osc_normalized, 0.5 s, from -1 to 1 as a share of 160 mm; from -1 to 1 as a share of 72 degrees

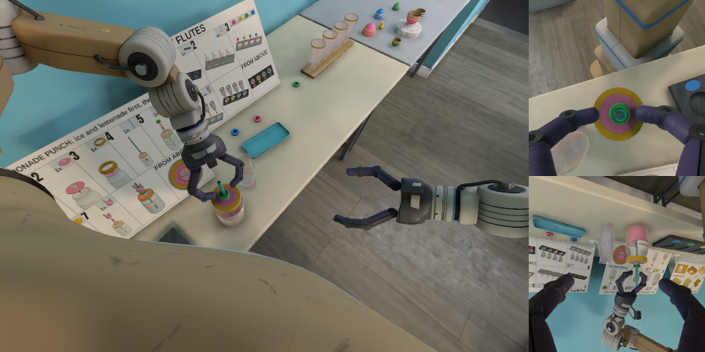R 324 -68 209, 0 87 -50, -100 0 0, 99, tips 0 -58 146, 0 57 146. L 249 194 161, -30 -43 -85, -82 58 0, 37, tips 0 28 130, 0 -26 131. Base. Camera 77 24 662, 44 17 -88, 37 -93 0

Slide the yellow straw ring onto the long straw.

[0.002, -0.002, -0.001, 0.000, 0.000, 0.000, -0.57, 0.000, 0.000, 0.000, 0.000, 0.000, 0.000, 0.001, 0.236, 0.457, 0.012, -0.001, 0.129, 0.41, 0.000, 0.000, 0.000, 0.000, 0.000, 0.000, 0.000, 0.000, 0.000]
